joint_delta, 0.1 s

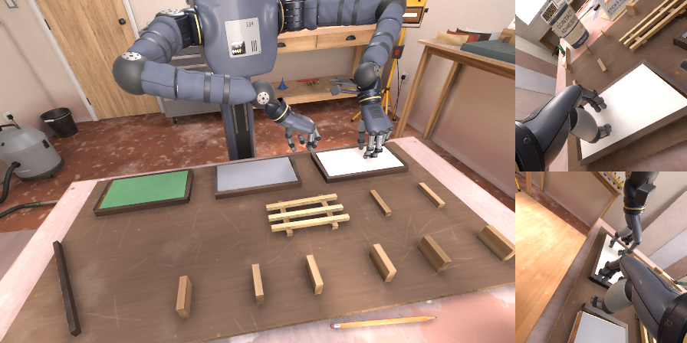R joints 82 28 -102 102 75 -35 6, 480 46 68, 2 8 -100, 29 95 8, 31, tips 15 24 125, 24 70 125, 6 70 125, -10 40 66, -21 39 59. L joints 94 52 -119 106 48 -41 64, 566 223 54, 0 0 -100, -97 23 0, 31, tips 15 -24 124, 24 -70 125, 7 -70 125, -10 -40 66, -22 -39 59. Torso joints 633. Base. Camera 1025 -285 482, -74 24 -63, 36 93 -6

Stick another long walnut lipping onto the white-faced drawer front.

R472465509450584545362499t500500500i500500501r500500500l500500500 L500500500500499499501501t500500500m500500500r500500500l500500499 B500500500
